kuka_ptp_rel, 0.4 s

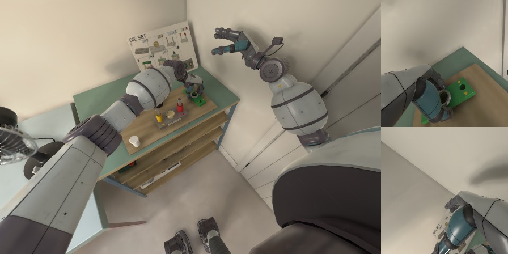R joints 16 42 16 120 -112 28 -110, 679 -373 366, 56 83 -1, 83 -56 6, 119, tips 21 -14 152, 30 130 154, 6 130 155. L joints 80 -2 -72 58 69 -54 -24, 750 -310 29, 0 0 -100, -26 97 0, 50, tips 21 -22 153, 30 -93 155, 6 -93 154. Torso joints 499. Base. Camera 167 -28 653, 50 -22 -84, -40 -92 0

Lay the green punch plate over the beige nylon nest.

R: PTP_REL {A1 -0.04, A2 -0.01, A3 0.10, A4 0.13, A5 -0.06, A6 0.04, A7 0.08}
L: PTP_REL {A1 3.50, A2 0.69, A3 -3.03, A4 0.45, A5 6.64, A6 -0.49, A7 -3.44}
L: GRIP(35.8)
